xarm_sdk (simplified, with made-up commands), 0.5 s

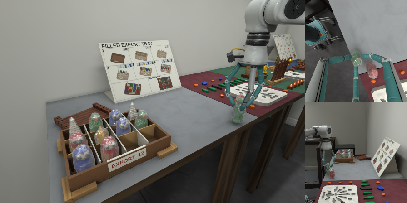R 439 -330 74, 0 0 -100, 60 -80 0, 33, tips 0 -22 199, 22 12 199, -20 11 199. Base. Camera 211 219 320, 74 -53 -41, -58 -81 -1
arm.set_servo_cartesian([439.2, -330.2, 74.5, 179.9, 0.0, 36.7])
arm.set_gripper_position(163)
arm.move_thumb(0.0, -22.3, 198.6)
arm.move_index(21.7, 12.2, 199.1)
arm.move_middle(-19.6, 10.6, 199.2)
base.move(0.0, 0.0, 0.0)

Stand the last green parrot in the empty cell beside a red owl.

arm.set_servo_cartesian([456.5, -244.3, 147.1, 179.9, -0.1, 75.9])
arm.set_gripper_position(91)
arm.move_thumb(0.0, -13.3, 196.3)
arm.move_index(7.3, 4.5, 194.6)
arm.move_middle(-4.5, 3.5, 195.2)
base.move(0.0, -0.1, 0.0)
